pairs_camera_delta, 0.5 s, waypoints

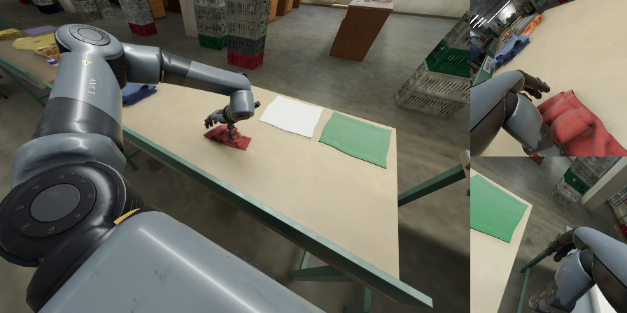R 547 50 352, 0 62 79, 74 -53 42, 70, tips 17 4 123, 27 90 125, 6 90 124, -16 90 121. L -55 -117 688, -6 56 83, 73 59 -34, 96, tips 16 13 121, 29 -106 123, 6 -107 125, -18 -107 121. Base. Head 28 52. Camera 1309, 0 -62 -79

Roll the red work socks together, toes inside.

R: position x=-1 y=+0 z=+0 grip=+1 thumb thumb_x=+0 thumb_y=+0 thumb_z=+0 index index_x=+0 index_y=+1 index_z=+0 middle middle_x=+0 middle_y=+0 middle_z=+0 ring ring_x=+0 ring_y=+0 ring_z=+0 | L: position x=-8 y=+6 z=+18 rotation rx=-6.9 ry=+6.0 rz=-4.7 thumb thumb_x=+0 thumb_y=+0 thumb_z=+0 index index_x=+0 index_y=+0 index_z=+0 middle middle_x=+0 middle_y=+0 middle_z=+0 ring ring_x=+0 ring_y=+0 ring_z=+0 | base forward=+0 left=+0 turn_left=+0.0 | head pan=-0.1 tilt=+0.0
